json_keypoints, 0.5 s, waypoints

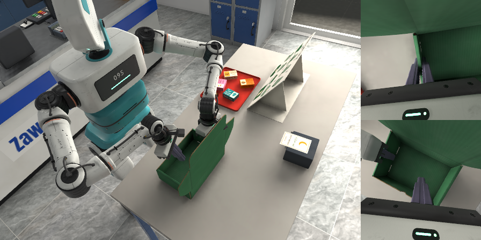R 418 -9 900, 18 23 -96, 35 -92 -15, 0. L 436 163 818, 0 0 -100, 4 -100 0, 8. Base. Camera 868 -392 1818, -48 45 -75, 77 63 -12
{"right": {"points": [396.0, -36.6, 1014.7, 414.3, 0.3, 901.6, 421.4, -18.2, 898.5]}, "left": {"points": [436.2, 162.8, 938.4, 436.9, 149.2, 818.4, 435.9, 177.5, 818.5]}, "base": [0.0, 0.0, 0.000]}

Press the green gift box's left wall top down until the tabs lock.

{"right": {"points": [343.0, 41.1, 990.5, 381.3, 109.2, 898.8, 395.3, 95.2, 896.4]}, "left": {"points": [436.4, 162.6, 937.4, 436.8, 152.4, 817.1, 435.9, 177.7, 817.7]}}
